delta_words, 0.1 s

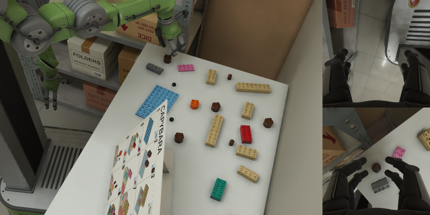R 100 944 1036, 21 97 15, 58 0 -81, 42, tips 18 -29 147, 18 29 147, -18 29 147, -18 -29 147. L -425 1331 1091, -6 99 13, -10 13 -99, 126, tips 18 74 147, 18 -74 147, -18 -74 147, -18 74 147. Base. Camera 1815, 5 79 61, 100 -6 0

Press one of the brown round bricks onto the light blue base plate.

R right 0 open 1t500500500i500500500m500500500r500500500 L right 0
